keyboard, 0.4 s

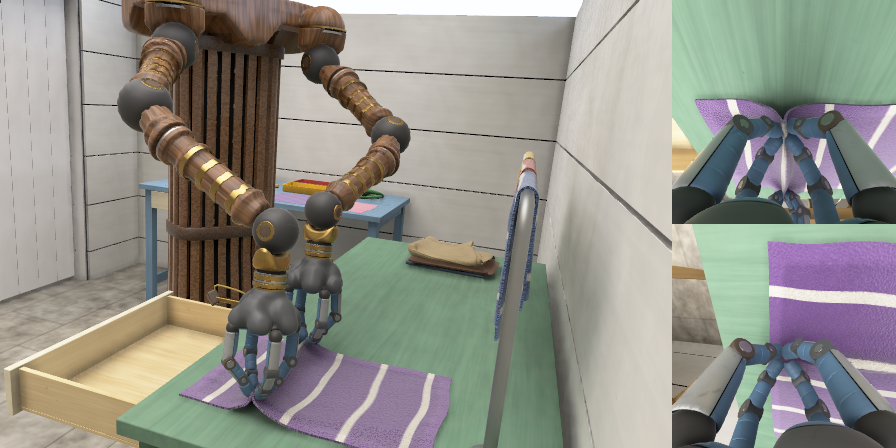R -106 501 859, -6 98 -17, 90 12 42, 9, tips 0 -14 177, 11 -3 176, -2 14 176, -14 1 177. L -28 502 1078, -6 99 -16, 90 12 42, 13, tips 0 18 175, 12 -2 173, 1 -15 174, -15 1 174. Base. Camera 1343, 2 22 98, 100 -7 0

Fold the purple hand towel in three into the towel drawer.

R> a1 r37 w1 x9 L> a1 r37 x13
